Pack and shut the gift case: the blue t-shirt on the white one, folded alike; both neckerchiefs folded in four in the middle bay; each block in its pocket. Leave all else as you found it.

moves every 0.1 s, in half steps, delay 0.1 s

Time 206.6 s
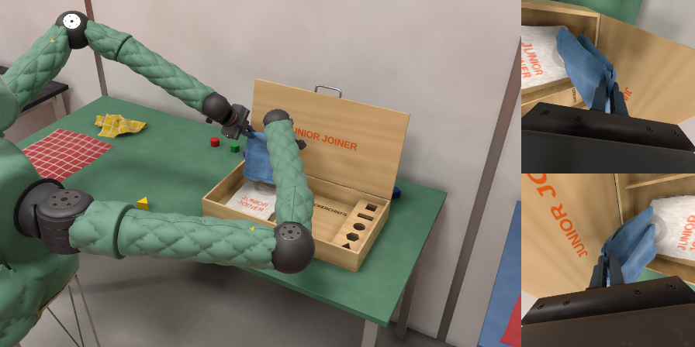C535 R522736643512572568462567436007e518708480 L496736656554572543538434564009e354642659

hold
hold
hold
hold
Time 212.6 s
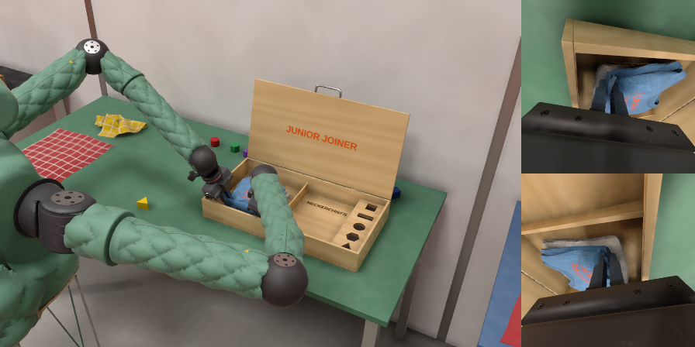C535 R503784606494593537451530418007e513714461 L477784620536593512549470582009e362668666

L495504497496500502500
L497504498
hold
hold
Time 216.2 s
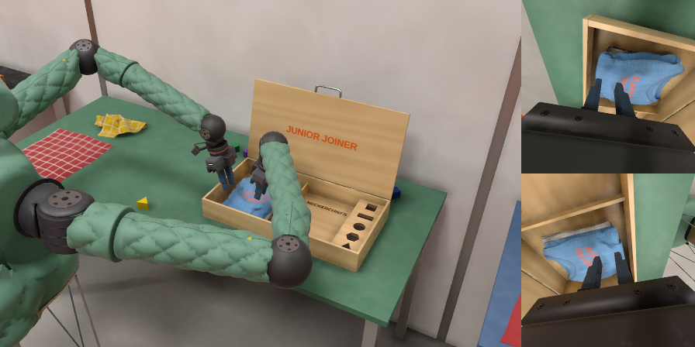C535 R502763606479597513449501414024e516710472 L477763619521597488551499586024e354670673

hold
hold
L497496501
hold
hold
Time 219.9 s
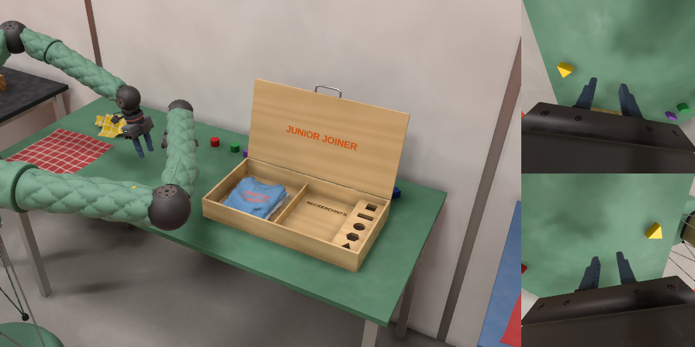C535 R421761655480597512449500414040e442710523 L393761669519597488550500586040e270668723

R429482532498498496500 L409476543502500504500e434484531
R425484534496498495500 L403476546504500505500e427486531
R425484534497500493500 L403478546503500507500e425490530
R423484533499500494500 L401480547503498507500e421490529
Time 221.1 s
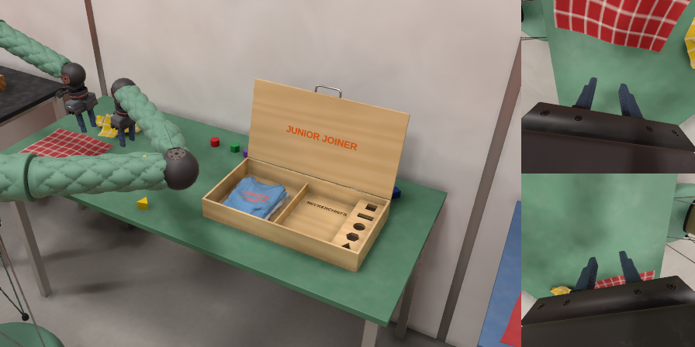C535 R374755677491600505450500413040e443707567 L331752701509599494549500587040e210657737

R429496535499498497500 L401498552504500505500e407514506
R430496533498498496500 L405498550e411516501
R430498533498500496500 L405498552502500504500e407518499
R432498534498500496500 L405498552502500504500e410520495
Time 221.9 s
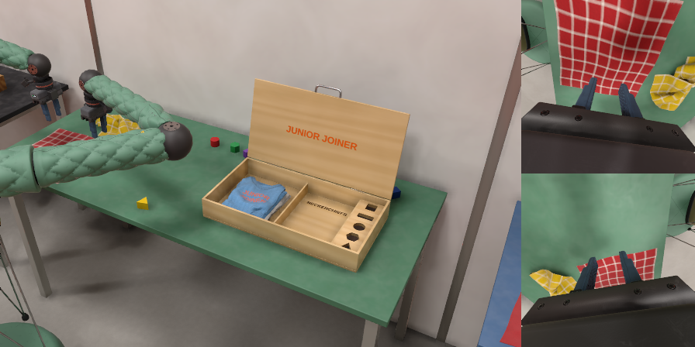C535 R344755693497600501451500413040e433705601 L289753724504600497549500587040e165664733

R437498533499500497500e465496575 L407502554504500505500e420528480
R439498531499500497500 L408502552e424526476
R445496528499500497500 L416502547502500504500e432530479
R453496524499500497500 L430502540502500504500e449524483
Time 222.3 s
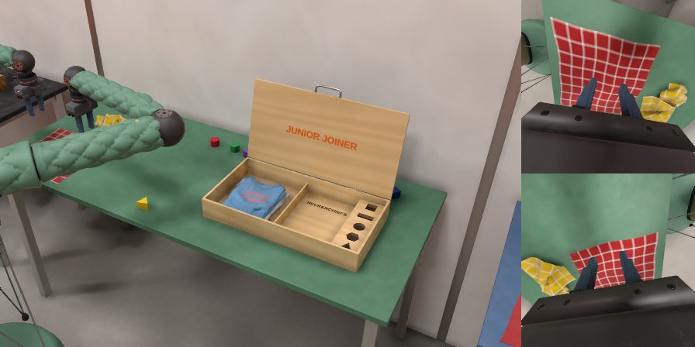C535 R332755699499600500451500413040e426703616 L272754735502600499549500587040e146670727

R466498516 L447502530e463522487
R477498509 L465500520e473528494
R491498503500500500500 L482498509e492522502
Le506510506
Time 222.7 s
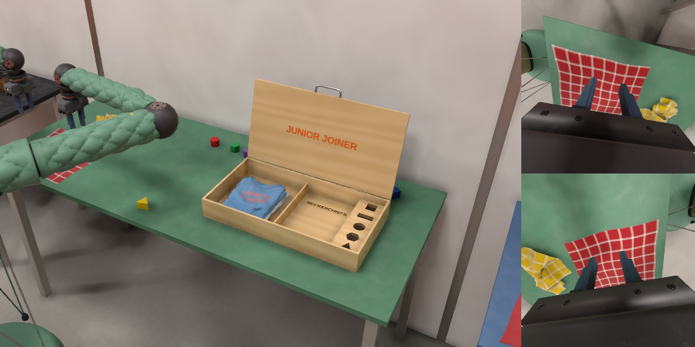C535 R326755703500600500451500413040e422702622 L261755741501600499549500587040e138675724

L502496497502500501500
hold
hold
hold
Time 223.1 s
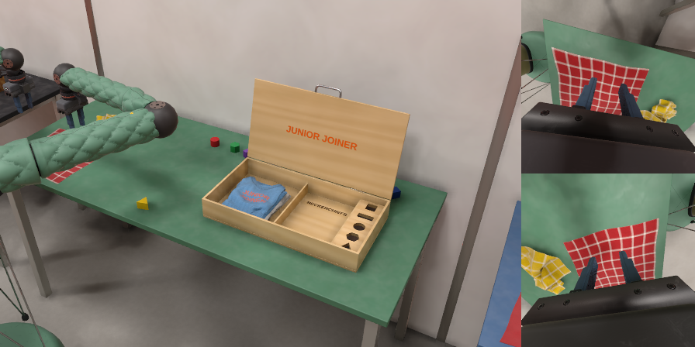C535 R326755703500600500451500413040e422702622 L261755741500600500549500587040e138675724

hold
R503498495 L503496495
hold
hold
hold
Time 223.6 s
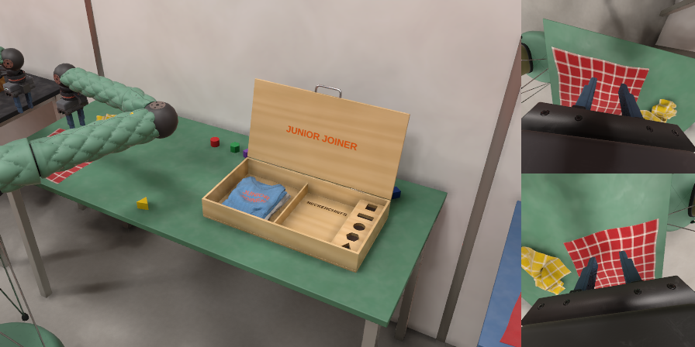C535 R326755703500600500451500413040e422702621 L261755741500600500549500587040e138674725

L499496497
R499502497500500500496 L499500497500500500496
R501512496 L502512494
R502526497 L503526492
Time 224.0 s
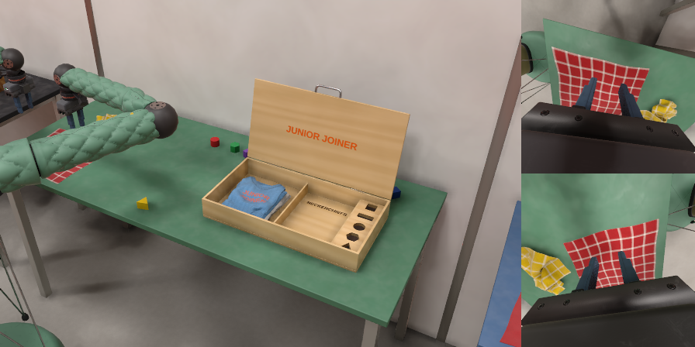C535 R326756703500600500451500413036e422703622 L261756741500600500549500587040e139675725

R502538497 L504538491
R502546497 L502546489500498500500
R502552494 L501552488
R502556494500498500500 L503554488e515538517
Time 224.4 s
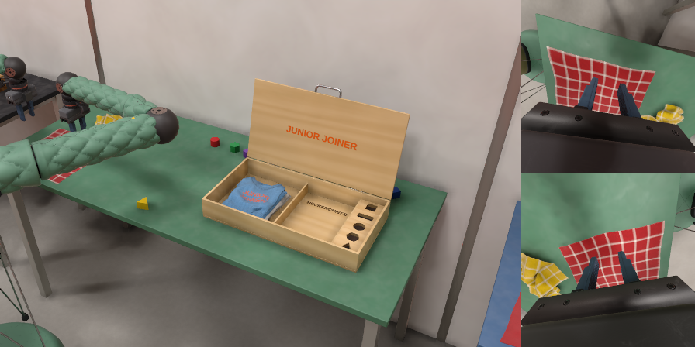C535 R326766702500600500451500413036e423709621 L262766739500600500548500588036e140679727

R502556494 L503556488e517544518
R501556496 L503556488
R501554496 L502554489
R502556494 L502554489
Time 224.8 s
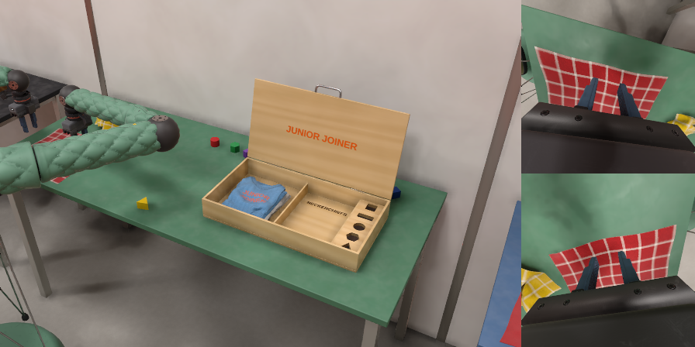C535 R326779702500600500452500412036e423716621 L262779737500600500548500588036e142686729

R503556495e497532501 L501556491
R501552498e495528504 L502554494e526518515
R499548497 L501546496e524514514
R499540497 L501538496
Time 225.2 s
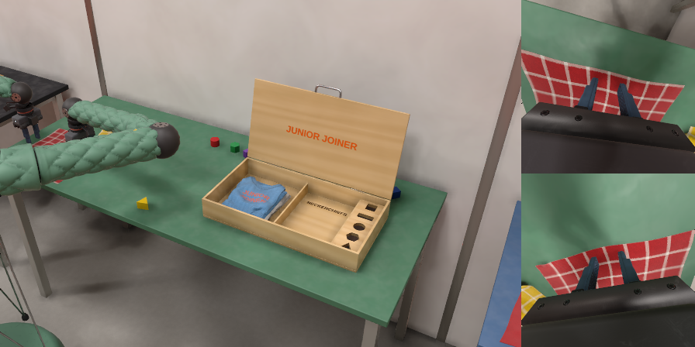C535 R327791701500600499452500412036e422722621 L263791736500600500548500587036e145690731

R499526497 L499526497
R499516497 L501516498
hold
R502506497
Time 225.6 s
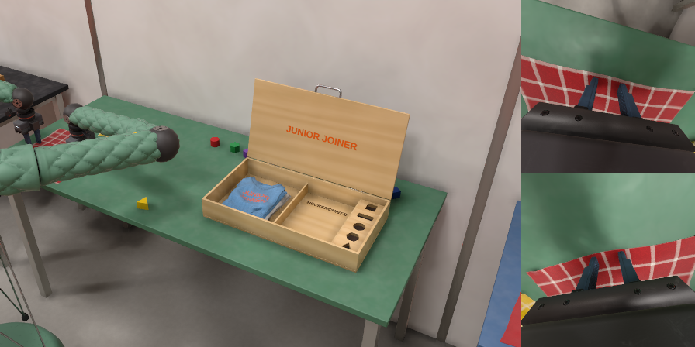C535 R327795701500600500452500412036e422724621 L263795736500600500548500588036e146691732

hold
L501506498500498500500
hold
hold
R501506498500500500497 L499506497500500500497
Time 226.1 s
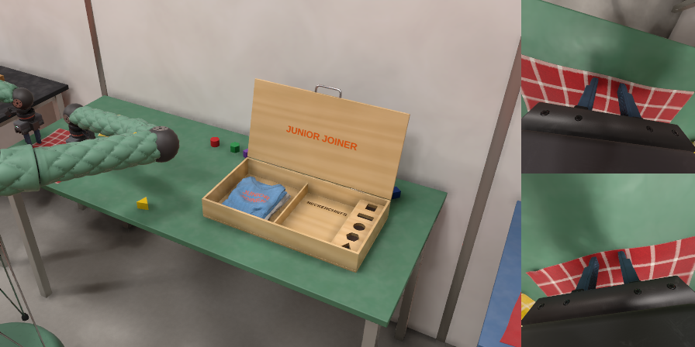C535 R327795702500600500452500412036e422724621 L263795736500600500548500588036e146691732

hold
R502506497500500500497
L501506498500500500496
R501506496500500500497 L501506498500500500508
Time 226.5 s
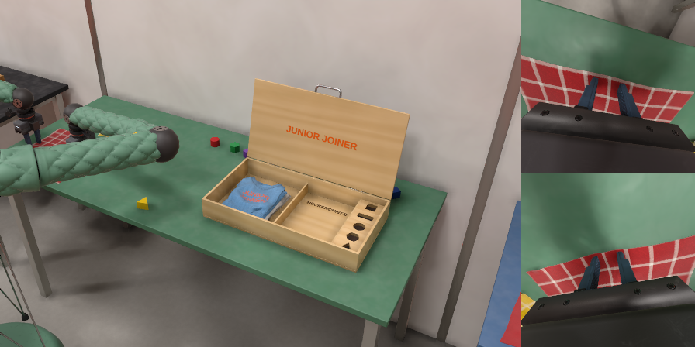C535 R327795702500600500452500412031e422724621 L263795736500600500548500588036e146691732

hold
R502506497500500500497 L499506497500500500497
hold
R502506497500500500497
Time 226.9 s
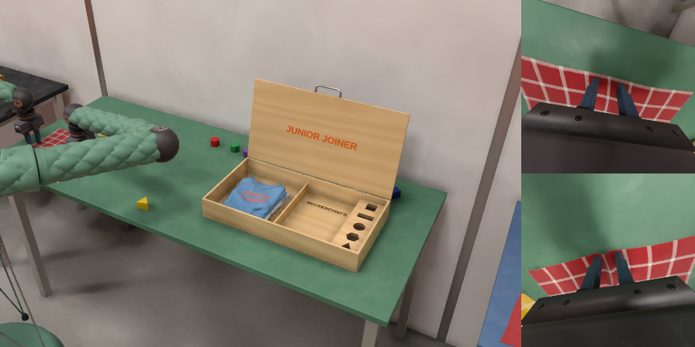C535 R327795702500600500452500412025e422724620 L263795736500600500548500588031e146691732

L499506497498500499497
R501506498500500500497
L499506497500500500497
R501506496500500500497
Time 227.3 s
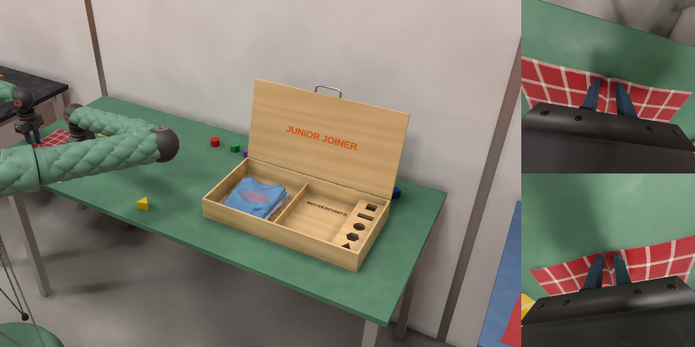C535 R327795702500600500452500412020e422724621 L263795736500600500548500588025e146692732

L499506497500500500497
R502506497500500500497
L499506497500500500497
R501506498500500500497
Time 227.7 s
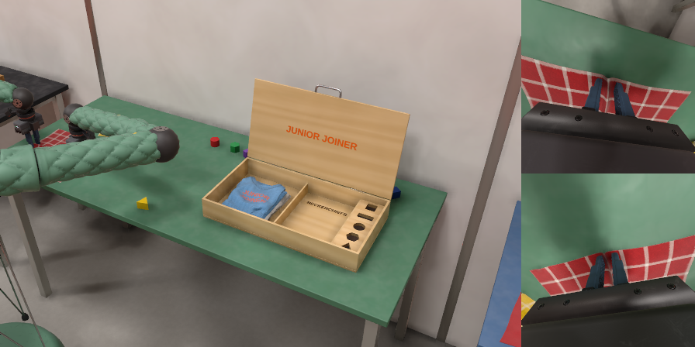C535 R327795701500600500452500412014e422724620 L263795736500600500548500588020e146692732

L499506497500500500497
R502506497500500500497
L499506497500500500497
R501506496500500500497
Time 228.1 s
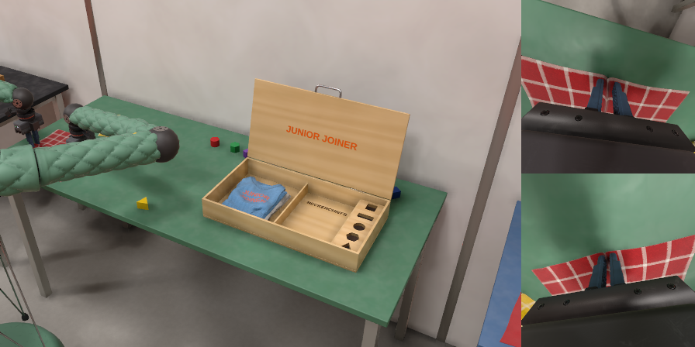C535 R327795702500600500452500412008e422724620 L263795736500600500548500588015e146691732

L501506498500500500497
hold
L498506499500500500497
hold
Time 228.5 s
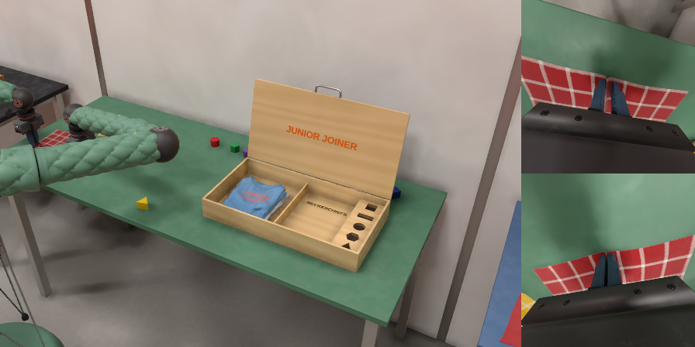C535 R327795702500600500452500412002e422724620 L263795736500600500548500588008e146691732

L499506497500500500497
hold
hold
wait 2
R502494497500500500497 L498494499500500500497
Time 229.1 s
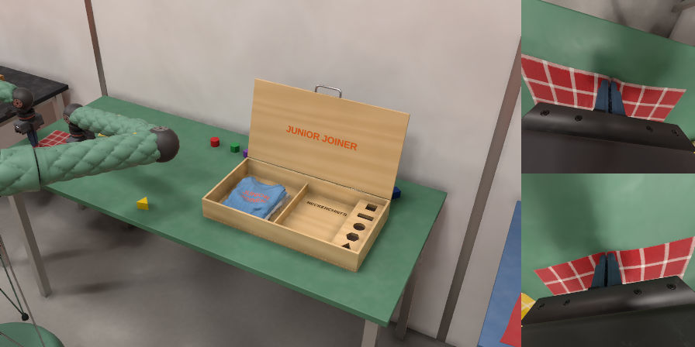C535 R327795702500600500452500412002e422724620 L263795736500600500548500588002e146692732

R502482497 L498480499
R502462497 L501462498
R503446495500500500507 L501446498500500500507e499480497
R505440496 L502438497e504476498
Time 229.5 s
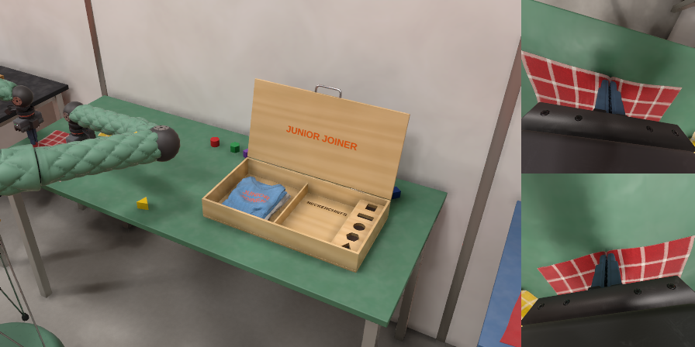C535 R327790702500600500452500412002e423721620 L263790737500600500548500588002e144689731

R506438499 L506438499e506478499
R509438501 L506438502e507480500
R511440502 L508438503e509482501
R517438504 L515438503e517476504
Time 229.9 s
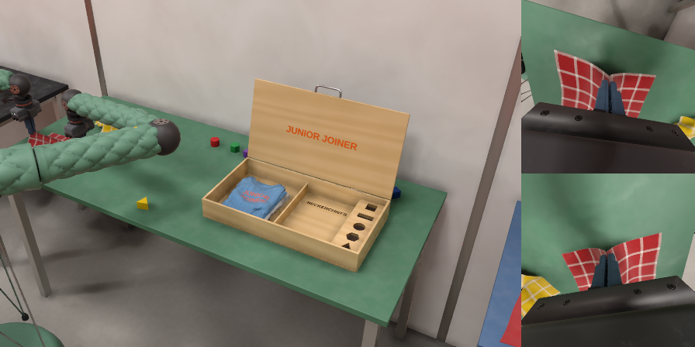C535 R328777702500600500452500412002e424714619 L264777737500600500548500588002e143684729

R522442503501500498500 L522442503
R529444503 L528444504503500499500
R534448503501500498500e507474490 L532446507
R536450504501500498500 L536448507503500499500
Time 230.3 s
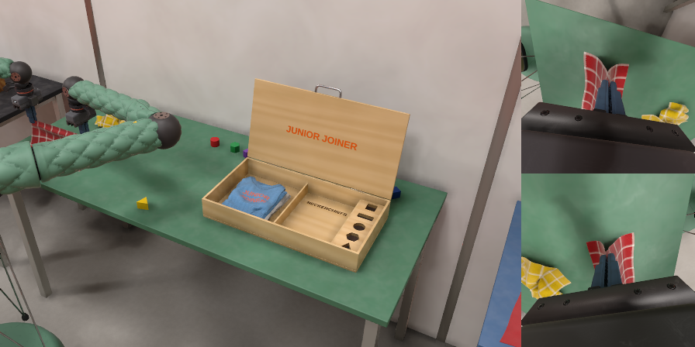C535 R334764703500600501452501412002e426707616 L270763739501600501548499588002e147679730

R538450508504500498500 L538450508503500499500
R542454509 L541456508504500498500e544476513
R547458509504500498500 L547458509504500498500
R554472509504500498500 L551470510504500498500
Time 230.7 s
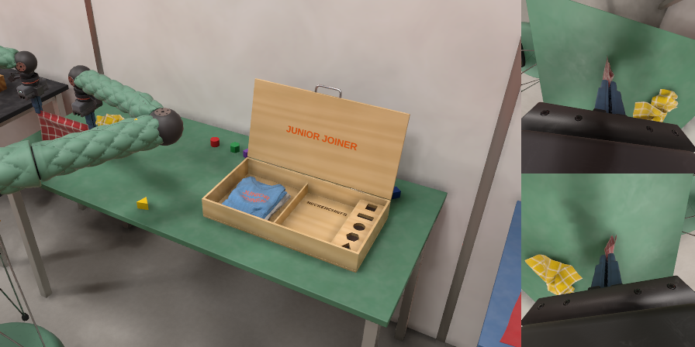C535 R342755706501600503452503412002e428702612 L277755741502600503548497588002e154673732

R557482511505500496500 L556480513507500497500
R561490514505500496500e510496481 L559490515507500497500
R561494514508500496500 L559496515507500497500
R561498514509500494500 L559498515508500496500
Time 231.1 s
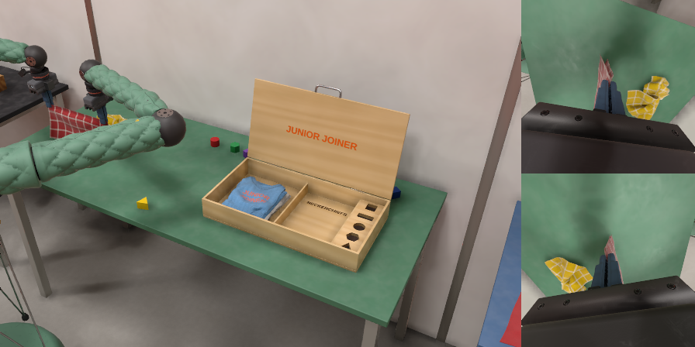C535 R354751709503600506452507412002e431700606 L290751744503600506548493587002e166669736

R561502514509500494500 L558502514511500495500
R561496516509500494500 L561496516511500495500
R561496514511500495500 L559498515511500495500
R554498512508500496500 L553498514509500494500
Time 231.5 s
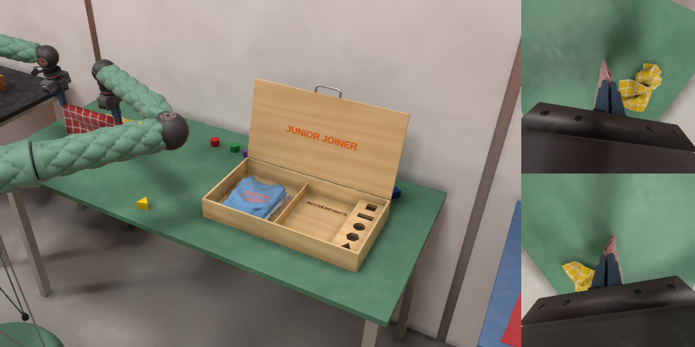C535 R369752713507599514453515413002e434702600 L304752748507599513548485587002e177669739

R547498512508500496500 L546498511508500496500e550500504
R535496509e503500492 L534498510507500497500
R524496504504500498500e501496498 L523496505504500498500
R511492502 L511494502e522506507
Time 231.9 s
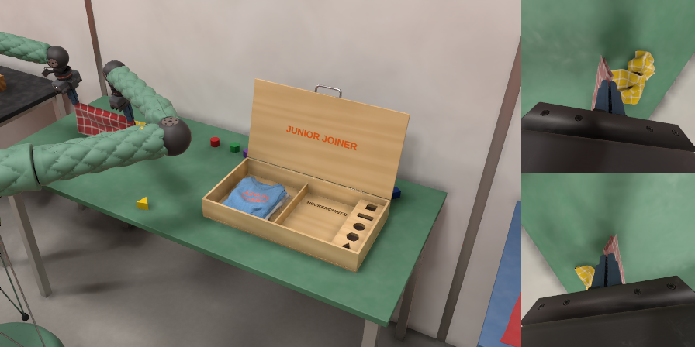C535 R377752716509598518453520414002e435701597 L313751751510598517547480586002e184667739

R501500498501500498500e496506509
hold
hold
hold
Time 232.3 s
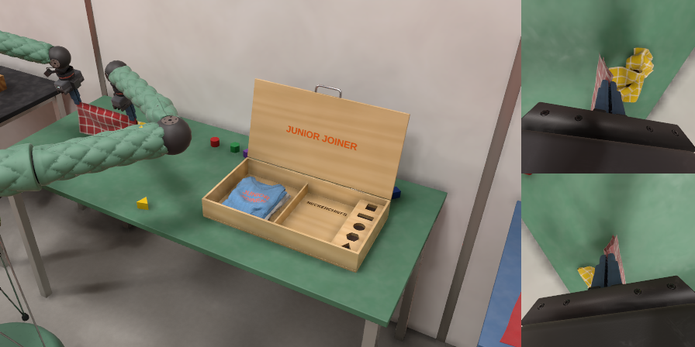C535 R377752716510598518453520414002e435701596 L313751751510598517547480586002e184668739

hold
hold
L498498499
hold
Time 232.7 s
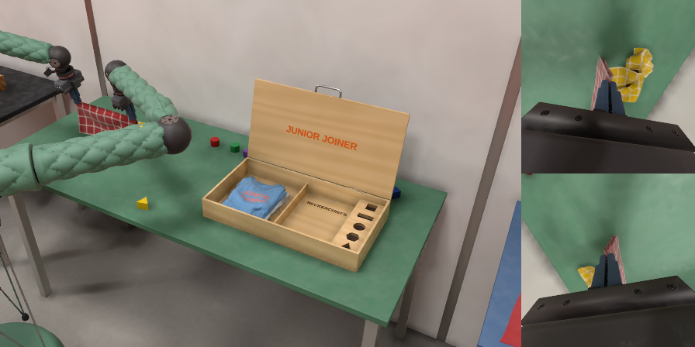C535 R377752716510598518453520414002e435701596 L313752751510598517547480586002e184668739

hold
hold
hold
hold
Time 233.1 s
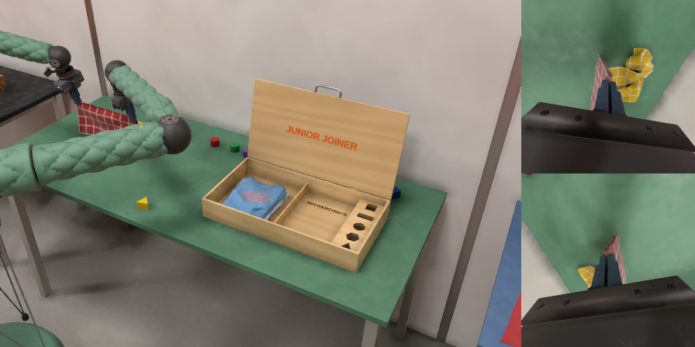C535 R377752716510598518453520414002e435701596 L313752751510598517547480586002e184668739

hold
hold
hold
hold
